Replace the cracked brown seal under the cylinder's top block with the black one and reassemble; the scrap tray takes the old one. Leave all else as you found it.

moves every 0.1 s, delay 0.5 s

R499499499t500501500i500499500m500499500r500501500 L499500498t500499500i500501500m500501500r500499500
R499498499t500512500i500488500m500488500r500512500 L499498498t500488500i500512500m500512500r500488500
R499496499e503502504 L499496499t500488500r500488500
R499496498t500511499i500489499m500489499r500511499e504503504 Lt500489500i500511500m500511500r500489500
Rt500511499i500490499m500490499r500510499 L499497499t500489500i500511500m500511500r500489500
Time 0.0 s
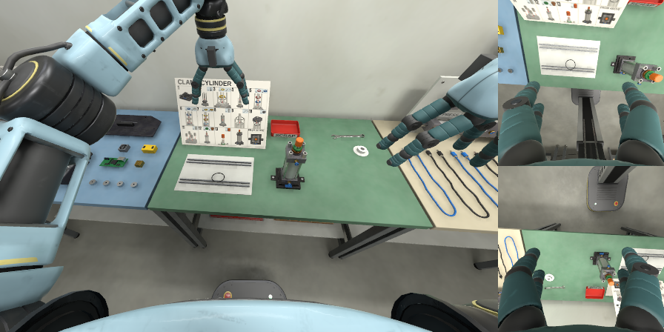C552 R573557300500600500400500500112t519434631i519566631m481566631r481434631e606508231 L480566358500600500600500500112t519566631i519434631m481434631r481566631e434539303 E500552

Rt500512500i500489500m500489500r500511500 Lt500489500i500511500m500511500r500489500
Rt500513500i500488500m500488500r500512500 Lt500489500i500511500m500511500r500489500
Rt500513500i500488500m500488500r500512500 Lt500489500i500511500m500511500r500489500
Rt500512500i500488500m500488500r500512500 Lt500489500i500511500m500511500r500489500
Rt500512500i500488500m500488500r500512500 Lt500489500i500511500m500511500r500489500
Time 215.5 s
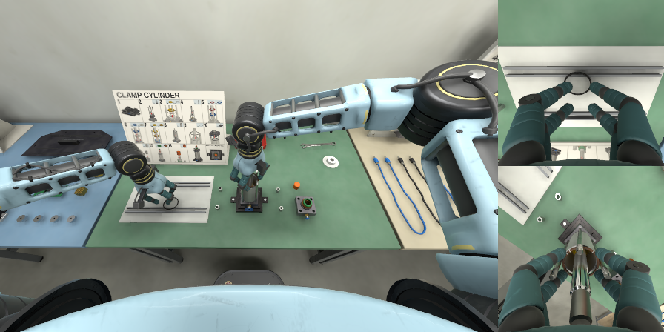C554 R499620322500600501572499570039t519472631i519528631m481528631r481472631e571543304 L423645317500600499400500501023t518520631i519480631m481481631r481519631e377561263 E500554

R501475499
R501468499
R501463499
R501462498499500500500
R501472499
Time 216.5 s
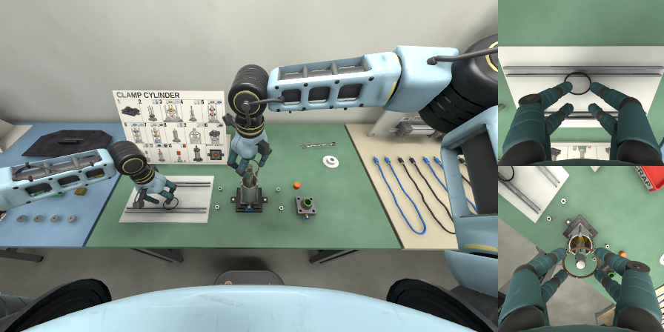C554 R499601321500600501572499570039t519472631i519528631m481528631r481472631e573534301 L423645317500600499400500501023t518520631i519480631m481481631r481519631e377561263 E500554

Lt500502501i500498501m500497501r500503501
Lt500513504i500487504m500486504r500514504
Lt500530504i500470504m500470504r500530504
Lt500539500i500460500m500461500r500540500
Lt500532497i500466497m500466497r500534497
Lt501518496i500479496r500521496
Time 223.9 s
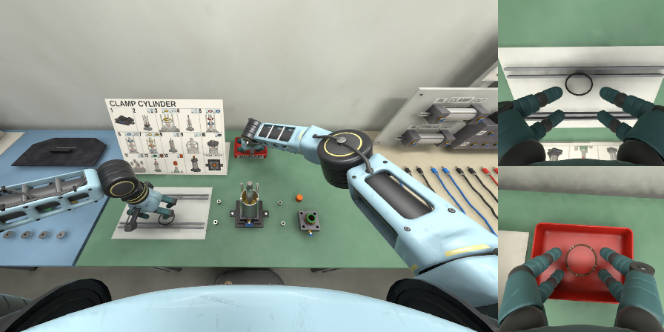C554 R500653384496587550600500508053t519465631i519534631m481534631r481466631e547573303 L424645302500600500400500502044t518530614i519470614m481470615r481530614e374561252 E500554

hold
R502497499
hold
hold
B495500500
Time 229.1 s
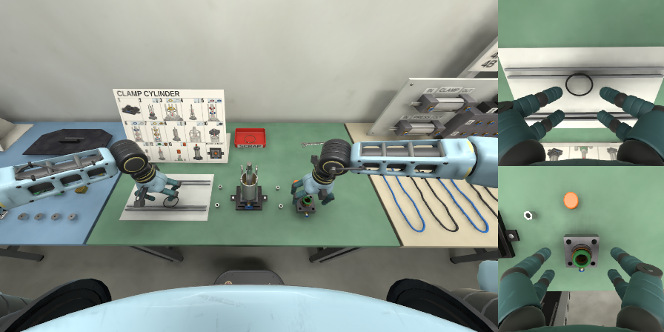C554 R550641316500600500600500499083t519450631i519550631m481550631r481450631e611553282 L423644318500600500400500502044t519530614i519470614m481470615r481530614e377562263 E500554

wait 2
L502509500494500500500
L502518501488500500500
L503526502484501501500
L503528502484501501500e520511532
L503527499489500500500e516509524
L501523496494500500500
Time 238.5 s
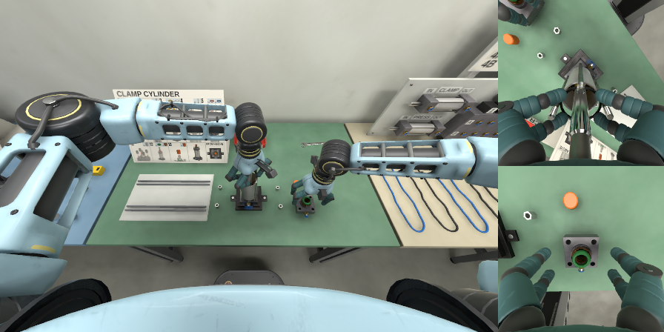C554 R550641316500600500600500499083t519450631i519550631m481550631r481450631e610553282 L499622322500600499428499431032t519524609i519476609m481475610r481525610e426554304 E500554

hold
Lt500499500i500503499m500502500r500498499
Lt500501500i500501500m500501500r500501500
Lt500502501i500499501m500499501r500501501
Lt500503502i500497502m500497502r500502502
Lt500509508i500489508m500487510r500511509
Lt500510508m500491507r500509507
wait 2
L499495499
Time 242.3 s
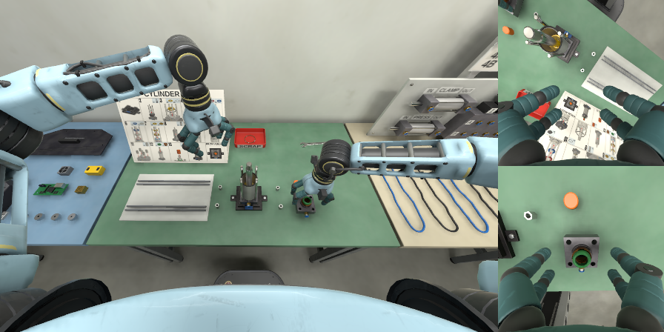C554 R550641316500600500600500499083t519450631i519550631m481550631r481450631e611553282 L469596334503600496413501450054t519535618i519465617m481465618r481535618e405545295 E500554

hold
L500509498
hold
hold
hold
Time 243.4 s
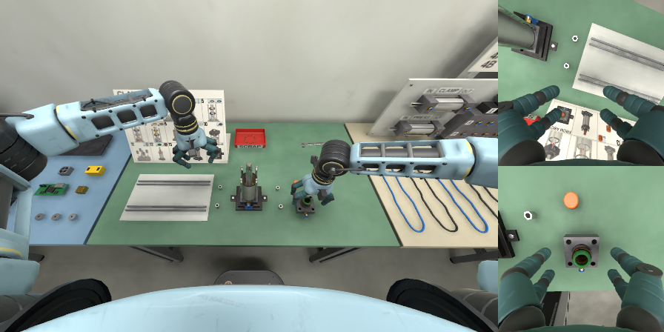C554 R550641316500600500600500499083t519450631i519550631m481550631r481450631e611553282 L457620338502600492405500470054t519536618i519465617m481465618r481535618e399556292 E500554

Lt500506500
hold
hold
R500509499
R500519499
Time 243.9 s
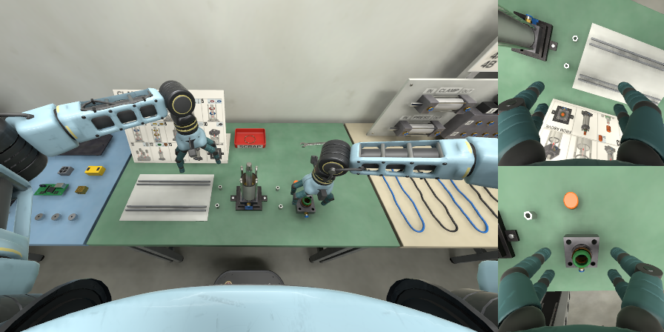C554 R550641316500600500600500499083t519450631i519550631m481550631r481450631e611553282 L457620338502600492405500470107t519562631i519438631m481438631r481562631e399556292 E500554

R501526499
R501527499
R501525499
R500520498
R500513498
hold
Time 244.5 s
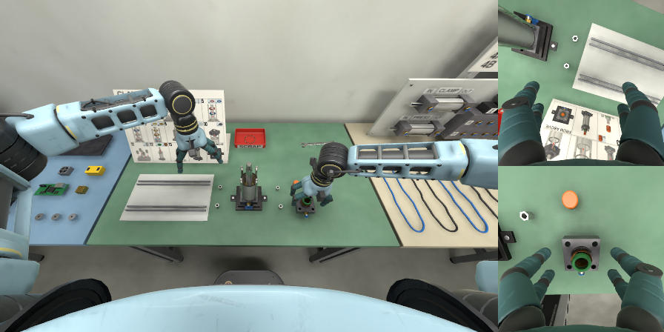C554 R550645316500600500600500499083t519450631i519550631m481550631r481450631e610554283 L457620338502600492405500470112t519566631i519433631m481433631r481566631e399556292 E500554

hold
Rt500507500i500494500m500494500r500506500
Rt500513500i500488500m500488500r500512500
Rt500512500i500488500m500488500r500512500
Rt500510500i500488500m500488500r500512500
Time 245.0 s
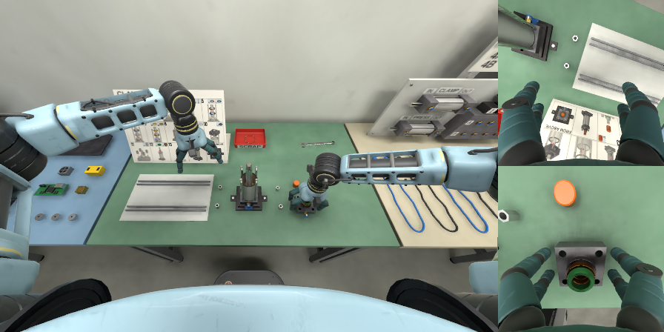C554 R550654315500600500600500499083t519450631i519550631m481550631r481450631e608558285 L457620338502600492405500470112t519566631i519433631m481433631r481566631e399556292 E500554

Rt500507499i500490499m500490499r500510499
Rt500519496i500472494m500472494r500528494
Rt500530492i500455485m500455485r500544485
Rt500532491i500452482m500453482r500547482
R500498499m500453482
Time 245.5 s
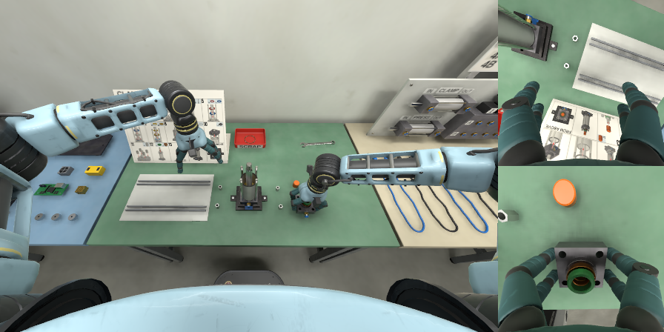C554 R550654315500600500600500499062t519461631i519540631m481540631r481460631e608559285 L457620338502600492405500470112t519566631i519433631m481433631r481566631e399556292 E500554

R500492499
R500487499
R500487499
hold
R500495499
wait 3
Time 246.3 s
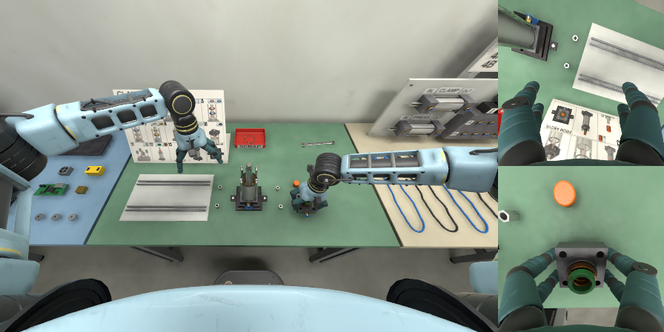C554 R551653315500600500600500499058t519464630i519538631m481538631r481463631e608558284 L457620338502600492405500470112t519566631i519433631m481433631r481566631e399556291 E500554

R496475499 L500501499t500488500i500513500m500512500r500488500
R492451500 L500502499
R490432500 Lt500489500i500512500m500511500r500489500
R489426500 L499501498t500489500i500511500m500511500r500489500
R489425500 Lt500489500i500512500m500511500r500489500
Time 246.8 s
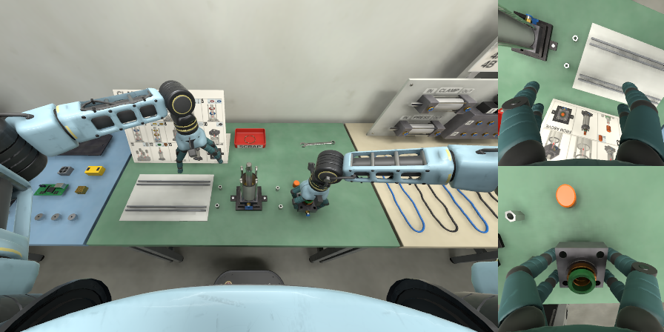C554 R551651315500600500600500499058t519464630i519538631m481538631r481463631e609557284 L457620338502600492405500470112t519566631i519433631m481433631r481566631e399556291 E500554

R488425501e498473497 Lt500489500i500512500m500511500r500489500
R488425501e494470499 Lt500489500i500511500m500511500r500489500
R485426501 Lt500489500i500511500m500511500r500489500
R475431502 Lt500489500i500512500m500511500r500489500
R463439504 Lt500488500i500512500m500511500r500489500
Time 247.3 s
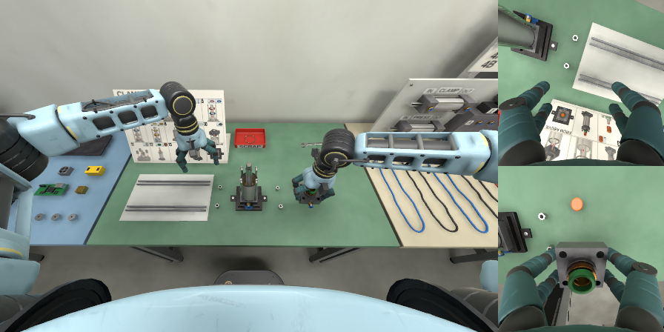C554 R548630316500600501600500498058t519464630i519538631m481538631r481463631e611551281 L457620338502600492405500470083t519549631i519450631m481449631r481550632e399556292 E500554

R448456507 Lt500488500i500512500m500512500r500488500
R436473509 Lt500494500i500512500m500512500r500488500
R428488509e440484538 Lt500494500i500506500m500506500r500494500
R426496509e435488534 Li500505500m500506500r500494500
R425499509e433493530 Lt500495498i500506498m500506498r500494498
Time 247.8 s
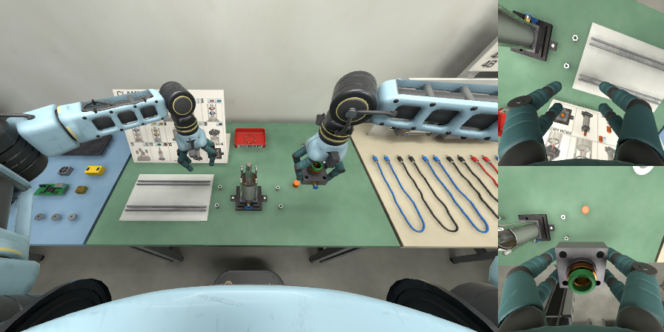C554 R542603317500600501600500498058t519464630i519538631m481538631r481463631e609539280 L457620338502600492405500470052t519533631i519465631m481463631r481536632e399556292 E500554

R430501508e435498524 Lt500490497i500515495m500516495r500484495
R449503505 Lt500501500i500501500m500502500r500499500
R473505502 Lt500503501i500496501
R491504500
hold
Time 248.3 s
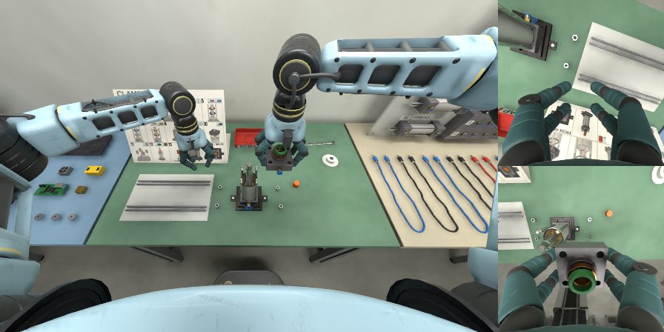C555 R515591321501600500600499499058t519464630i519538631m481538631r481463631e589531294 L457620338502600492405500470025t519520631i519479631m481478632r481522632e399556291 E500554

hold
hold
hold
hold
hold
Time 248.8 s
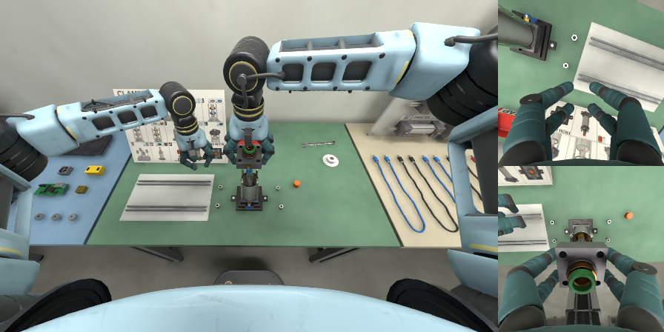C555 R499593323501600500600499499058t519464630i519538631m481538631r481463631e572531300 L457620338502600492405500470021t519519631i519481631m481481631r481519631e399556291 E500554

hold
hold
hold
L502499499
R501498498
L502499498
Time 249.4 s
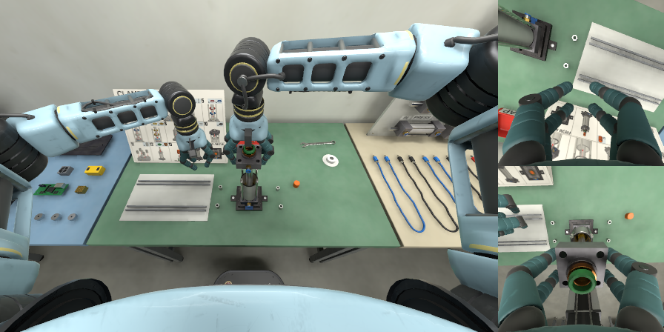C555 R499593323500600500600500499058t519464630i519538631m481538631r481463631e571531300 L457620338502600492405500470022t519519631i519481631m481481631r481519631e399556291 E500554

hold
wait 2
R502501498500498500500
R502503498500497500500
R502506498500497500500
R502507499
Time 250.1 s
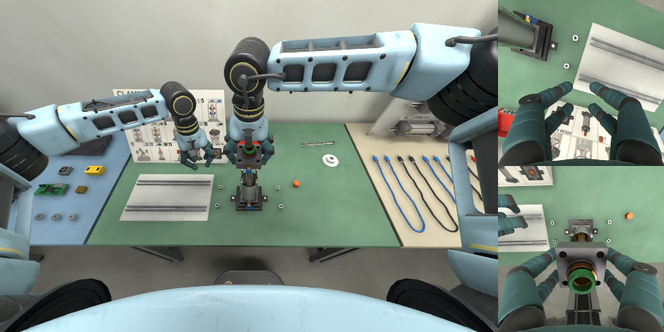C555 R499593323500600500600500499058t519464630i519538631m481538631r481463631e572531300 L458620338502600492405500470022t519519631i519481631m481481631r481519631e399556291 E500554

R501511499
R501514498
R500516498
R501517498
R501517499
R501517499
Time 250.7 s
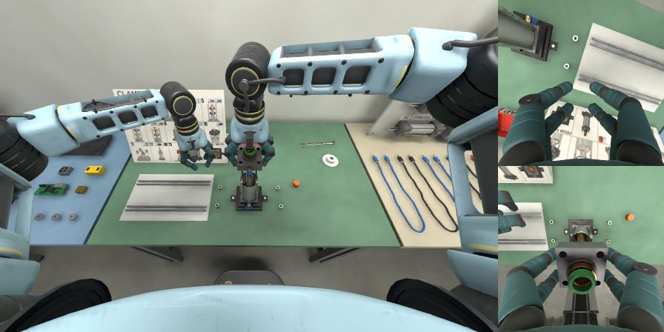C554 R499595323500600500600500502058t519464630i519538631m481538631r481463631e572532300 L458620338502600492405500470022t519519631i519481631m481481631r481519631e399556292 E500554

R501517499
R501516498
R501514498
R500511498
R500509499
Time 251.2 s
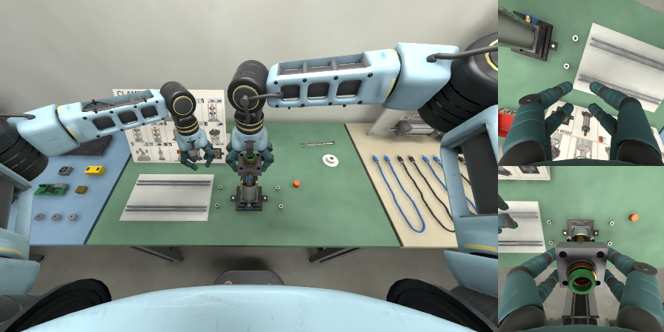C555 R499602323500600500600500502058t519464630i519538631m481538631r481463631e572535301 L458620338502600492405500470022t519519631i519481631m481481631r481519631e399556291 E500554

R501508499
R501506499
hold
hold
hold
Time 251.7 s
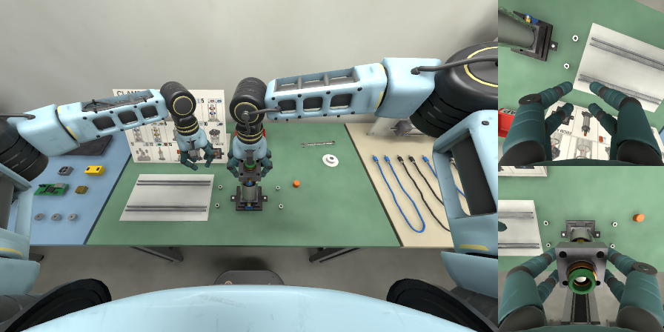C555 R499609323500600500600500502058t519464630i519538631m481538631r481463631e571538302 L458620338502600492405500470022t519519631i519481631m481481631r481519631e399556291 E500554

R501498498
hold
R501501498
R501505499
R501509499
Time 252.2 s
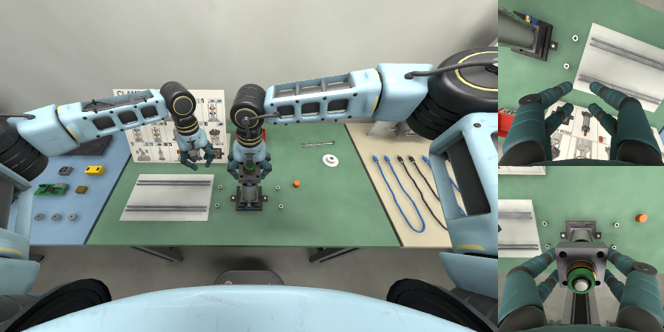C555 R499612323500600500600500502058t519464630i519538631m481538631r481463631e571539303 L458620338502600492405500470022t519519631i519481631m481481631r481519631e399556291 E500554

R501512499
R501511498
R501510498
R501508498
R501507499
R501505499
hold
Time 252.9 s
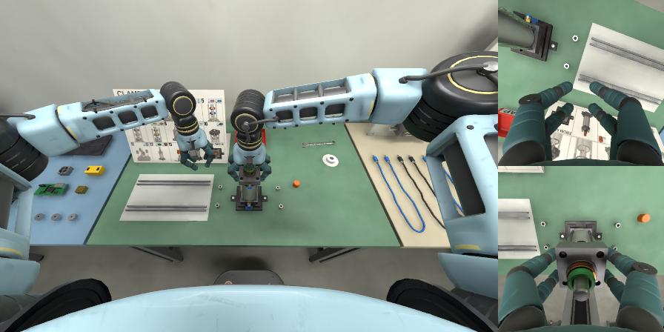C554 R499615323500600500600500502058t519464630i519538631m481538631r481463631e571540303 L458620338502600492405500470022t519519631i519481631m481481631r481519631e399556292 E500554

hold
hold
hold
hold
hold
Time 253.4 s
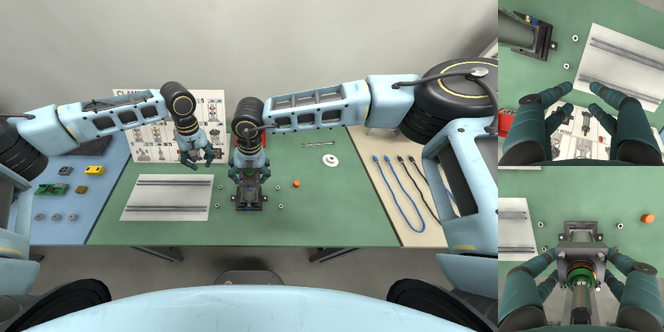C554 R499619323500600500600500502058t519464630i519538631m481538631r481463631e570542304 L458620338502600492405500470022t519519631i519481631m481481631r481519631e399556292 E500554

hold
R501500499
Rt500523495i500463489m500463489r500536489
Rt500508499i500487498m500487498r500513498
Rt500499500i500501500m500501500r500499500
Rt500497500i500503500m500503500r500497500
Rt500495500i500505500m500505500r500495500
Rt500489500i500510500m500510500r500489500
R501499499i500508500m500508500r500491500
Rt500495501i500504500m500505500r500495500
Rm500501500
hold
R501498499
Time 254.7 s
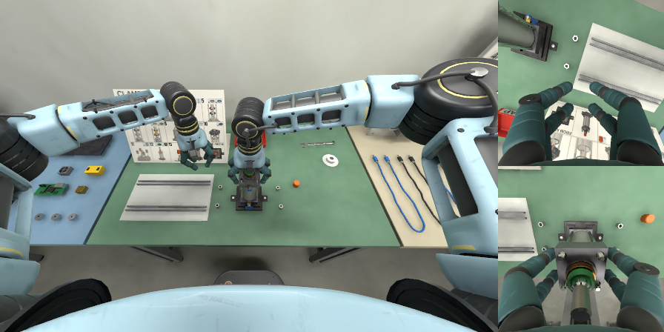C554 R499619323500600500600500502065t519460630i519541631m481541631r481460631e570542304 L458620338502600492405500470022t519519631i519481631m481481631r481519631e399556292 E500554

R501489498
R501478498e501488497
R500471498
R500470499
R500477499
R501487499
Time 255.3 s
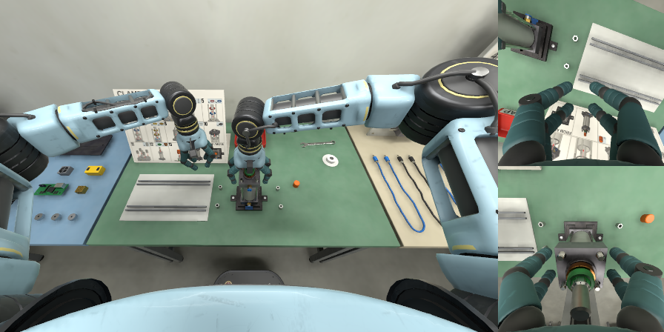C554 R499618323500600500600500502080t519452631i519548631m481548631r481452631e570542304 L458620338502600492405500470022t519519631i519481631m481481631r481519631e399556292 E500554

hold
hold
hold
hold
hold
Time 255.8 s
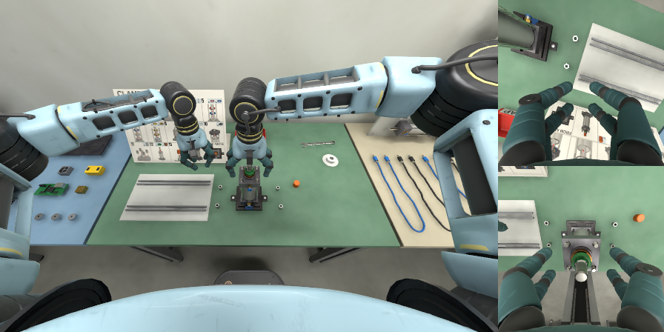C554 R499608323500600500600500502080t519452631i519548631m481548631r481452631e571537303 L458620338502600492405500470022t519519631i519481631m481481631r481519631e399556292 E500554

R501476499t499510500i500490500m500495500r500505500
R504456498500499500500t499511500i500488500m500489500r500511500
R523456491501497500500t500511500i500488500m500488500r500512500
R545474481502494500500t500511500i500488500m500488500r500512500
R563490474502492500500t500512500i500488500m500488500r500512500
R570498471502491500500t500512500i500488500m500488500r500512500e567501467
R570506470502491500500t500511500i500488500m500488500r500512500
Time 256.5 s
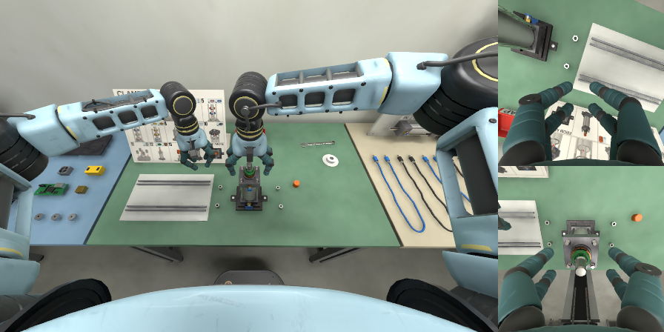C555 R499604323500600500600500502071t519457632i519544631m481546631r481454631e571536302 L458620338502600492405500470022t519519631i519481631m481481631r481519631e399556292 E500554

R564515471502491500500t500506500i500494500m500493500r500507500 L502502499
R546535476501491499500t500504500i500495500m500495500r500505500 L507518499
R526553484501491499500t500504499i500496499m500496499r500504499 L514535499
R508567491501491499500t500508497i500488496m500489496r500511496e505527505 L519549499
R498572496502491500500t500500499i500499500m500498500r500502500e493527514 L521554500
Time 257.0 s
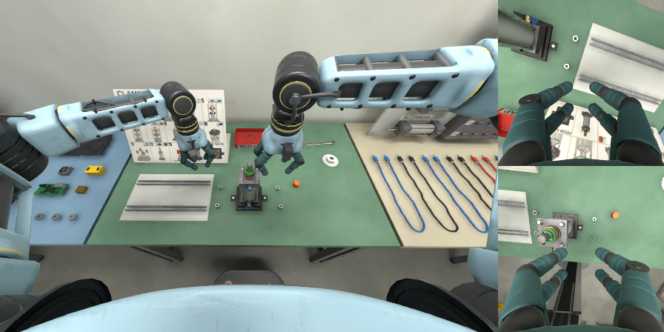C554 R519595316499600504599501511035t518475632i519526631m481528631r481472631e590532294 L458620338502600492405500470022t519519631i519481631m481481631r481519631e399556292 E500554

R493574497502492500500t500497501e487527519 L522555499
R492574497503494501500e483529520 L521552498
R491575497502496501500 L515537497
R492571497
R494551497
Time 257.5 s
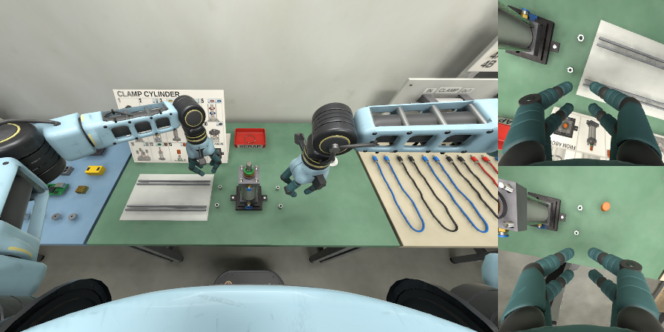C554 R533613309498600506597500523015t518484630i519515630m481517629r481483629e606541285 L462632338502600491405499470023t519519631i519481631m481481631r481519631e402560294 E500554

hold
hold
R499502499
hold
hold
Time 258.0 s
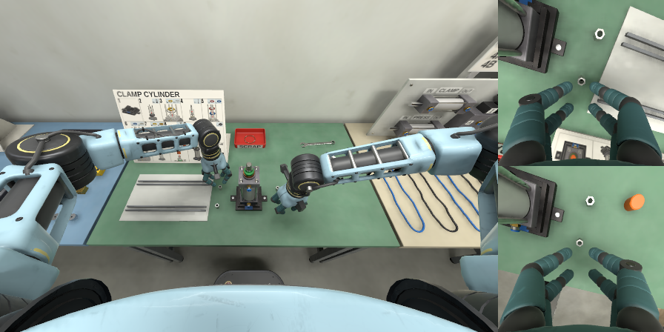C554 R530644309498600507595500530022t518480631i519519631m481519631r481481631e599553293 L469648337502600491405499470023t519519631i519480631m481481631r481519631e410569297 E500554

R500500499
hold
hold
hold
hold
hold
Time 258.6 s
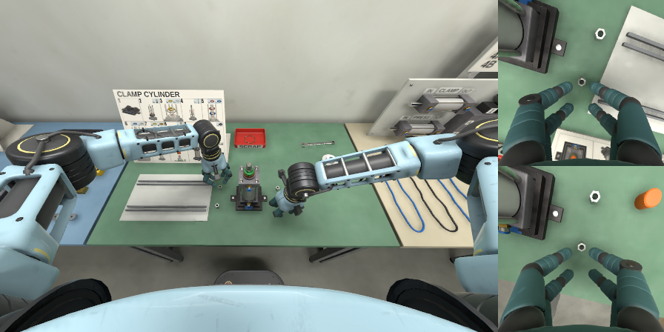C554 R529648309497600508595500530022t518480631i519519631m481519631r481481631e597557294 L469648338502600492405500470023t519519631i519480631m481481631r481519631e410569297 E500554

R499499500 L499500500
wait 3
R500509500t500501500i500499500m500499500r500501500 L499509499500499500500m500501500r500499500
R501517500t500505498i500494498m500494498r500506498 L498518499500498500500t500496499i500506499m500507498r500493498
R501521500t500501500i500499500m500499500r500501500 L498522499t500500501i500500501m500501500r500499500
R501518499 L499519499t500496499i500507498m500507498r500492498
R500511499t500499501 L500512499t500500501i500499501m500498501r500502501
R500506498
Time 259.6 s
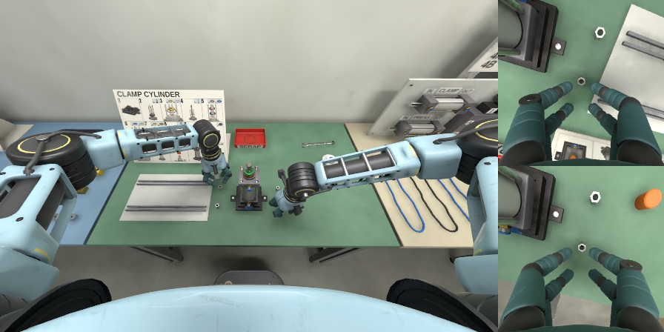C554 R529648309497600508595500530022t518480631i519519631m481519631r481481631e597557294 L468648338502600492405500470023t519519631i519480631m481481631r481519631e410569297 E500554

Lr500504501
Rt500506500i500495500m500496500r500504500 Lt500495500i500504500m500504500r500496500
Lt500494500i500505500
Rt500506500i500495500m500495500r500505500 Li500506500m500505500r500495500
Ri500497500m500496500r500504500 Lt500497499i500504499m500504499r500496499
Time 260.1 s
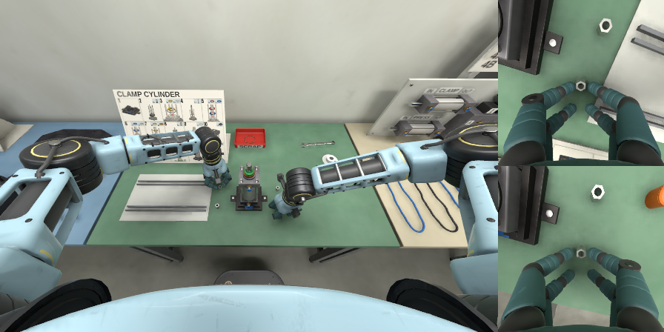C554 R529655309497600508595500530019t518482631i519517631m481518631r481482631e596561295 L468655338503600491405500468016t519517631i519485630m481486630r481514630e412573297 E500554

R500499499t500505498i500493497m500494498r500506498 Lt500493496i500511495m500510496r500490496
Rt500509496i500486494m500488495r500512495 Lt500489495i500517492m500515493r500485493
R500497499t500511494i500483492m500486493r500514493 L500497499r500488494
R500487499t500510495i500484493m500491495r500509495 L500487499t500489495i500517491m500511494r500489494
R500478499t500511495i500482492m500492496r500508496 L500477499i500518491
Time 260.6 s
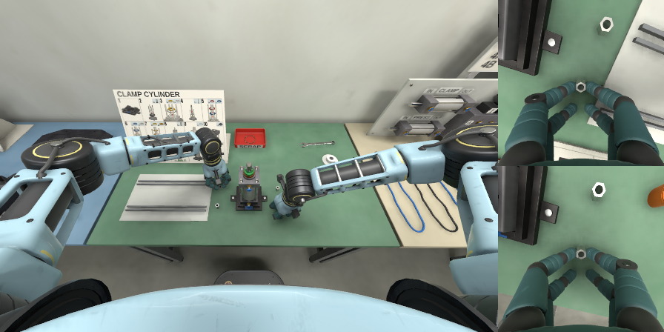C554 R529656309497600508595500530011t518487632i519514631m481514631r481486631e596561295 L468656338503600492405500468011t519513632i519486631m481487631r481513631e412573297 E500554

R500479499t500512495i500480491m500490495r500510495 L500479499
Rm500489495r500511495 L500487499t500489495
Le501495502
hold
L500499499
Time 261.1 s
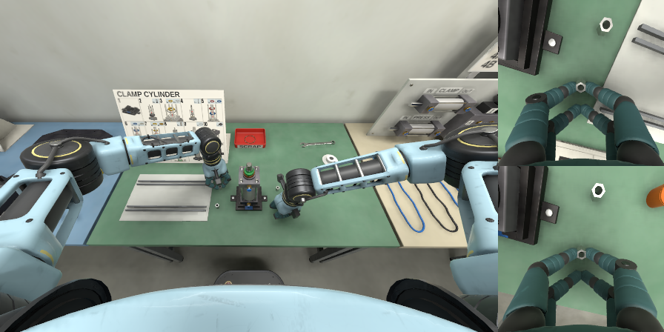C554 R529655309497600508595500530007t518489630i519513631m481506628r481494628e596561295 L468655338503600492405500468007t519512630i519488631m481494628r481506628e411572297 E500554

hold
hold
hold
R500473499500493500500 L500475499500494500500
R500446499500487500500e511467491 L500451499500488500500
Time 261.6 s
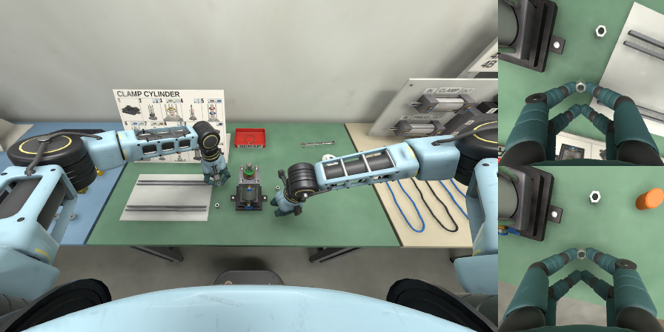C554 R529649309497600508595500530007t518489630i519513631m481506628r481494628e597558294 L468650338503600492405500468007t519511630i519488630m481494628r481506628e410569297 E500554

R500425499500482500500 L500431499500483500500
R500419498500480500500 L500425498500482500500
R500418498500479499500 L500423498500482500500
R497420496500479499500i500479490 L503425498499482500500
R483435483499479499500 L518435495499481500500e508470504
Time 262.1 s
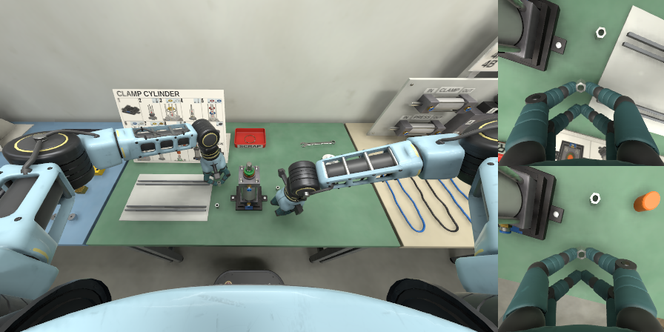C555 R530645309497600508594500534007t518489630i519513631m481506628r481494628e598557293 L468646338503600492406500465007t519511630i519488630m481494628r481506628e410568297 E500554

R471454470499480500500e483475506 L535448491499482500500e521475510
R473475472499485500500 L553469487499486500500e534484516
R483488482 L560486485500490500500e541494518
L547497488e534499514
L528500493e521500508
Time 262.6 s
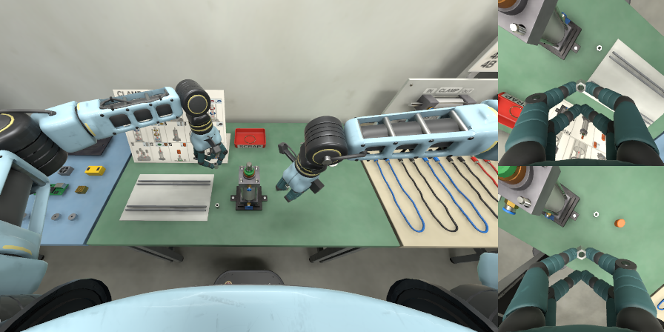C554 R529613309495600508581500558007t518489630i519512631m481506628r481494628e604542287 L469616338505600493418500443007t519511630i519488630m481494628r481506628e405557296 E500554

R500499498500500500500
hold
hold
hold
hold
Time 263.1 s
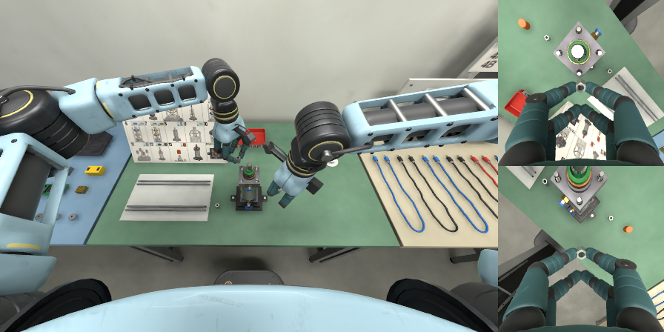C554 R521604301494600506571500570007t518489630i519512631m481506628r481494628e599535289 L488606334505600494429500430007t519511630i519488630m481494628r481506628e416550301 E500554

hold
R500500499
hold
hold
hold
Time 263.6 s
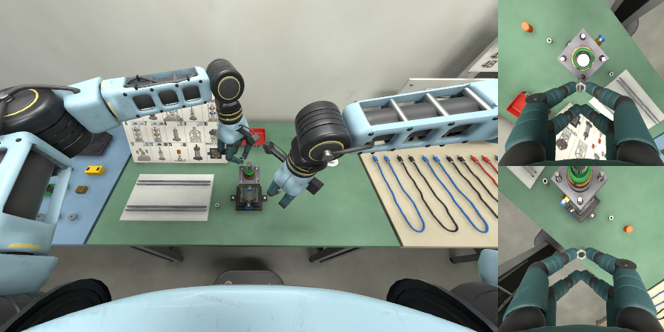C554 R521604301494600506571500570007t518489630i519512631m481506628r481494628e599535289 L489606333506600494429500430007t519511630i519488630m481494628r481506628e418550302 E500554

L499506496
L499512494
L499513494
L499509496
L499507498
L500506499500502500500
L501504500500511500500
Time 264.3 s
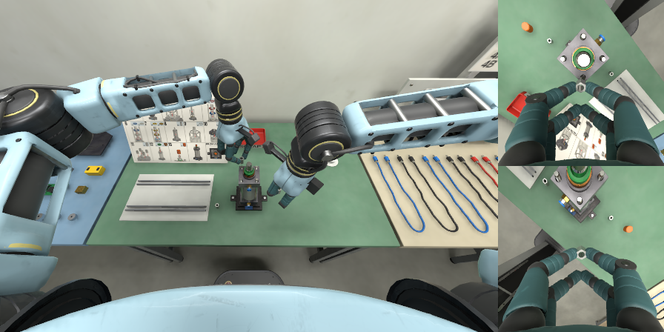C554 R521604301494600506571500570007t518489630i519512631m481506628r481494628e599535289 L489606333506600494429500430007t519511630i519488630m481494628r481506628e418551302 E500554

L503502501500521500500
L504500501500528500500
L504500501500530500500
L503500501500523500500
hold
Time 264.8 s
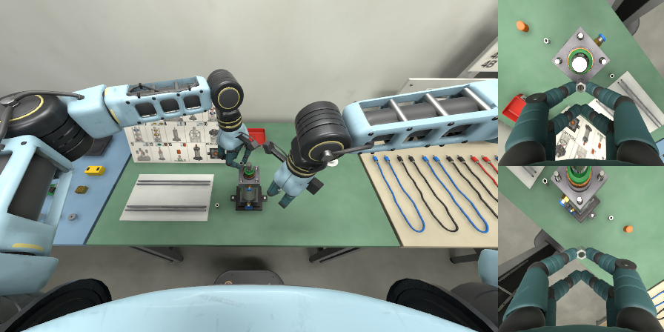C554 R521604301494600506571500570007t518489630i519512631m481506628r481494628e599535289 L489611332506600494428500430007t519511630i519488630m481494628r481506628e417553301 E500554

hold
hold
hold
hold
hold
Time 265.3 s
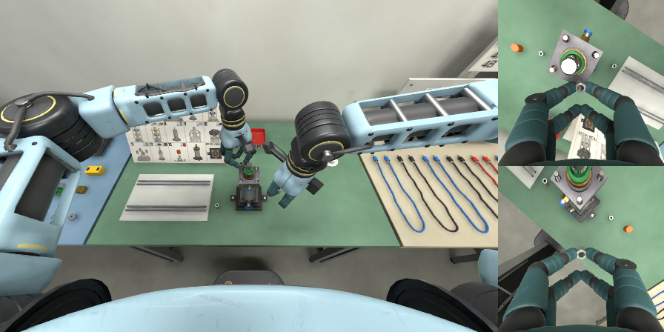C554 R521604301494600506571500570007t518489630i519512631m481506628r481494628e599535289 L491611333504600492409500458007t519511630i519488630m481494628r481506628e420554302 E500554

Lt500495498i500510496m500505497r500495497
Lt500499500i500499500m500501500r500501500
Lt500502500i500498500m500498500r500502500
Lt500504500i500496500m500496500r500504500
Lt500506500i500495500m500492501r500507501
Lt500506500i500495500m500491502r500509502
Li500497500m500492502r500508502
Lt500502501m500494502
L498498499498496499500m500496501r500503501
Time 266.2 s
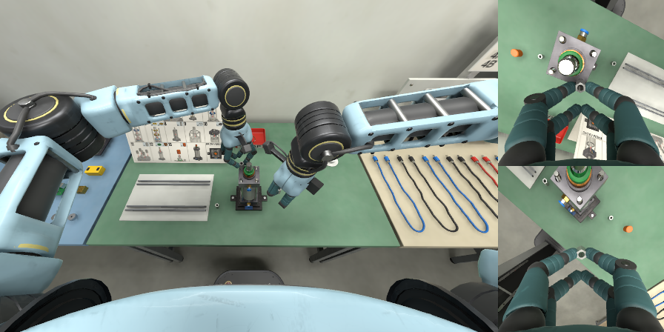C554 R521604301494600506571500570007t518489630i519512631m481506628r481494628e599535289 L491611333504600492408500461010t519512630i519486631m481493628r481508629e421554303 E500554

Rt500511496i500478489 L496496499494488497500r500502501e497498499
L494493500491480495500e493499498
L493491501489476494500m500499500e490502497
R492500506 L488489506490478493500r500501500
R480503518i500481490m500490495r500510495 L480489514491483493500
